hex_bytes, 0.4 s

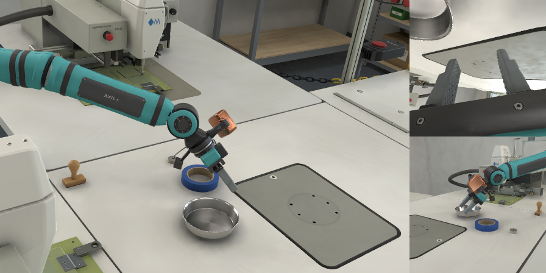R 165 832 1251, 67 72 -18, -10 33 94, 48. Camera 906, 5 48 87, 99 -11 0

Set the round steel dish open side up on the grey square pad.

A977B45808008008008FF
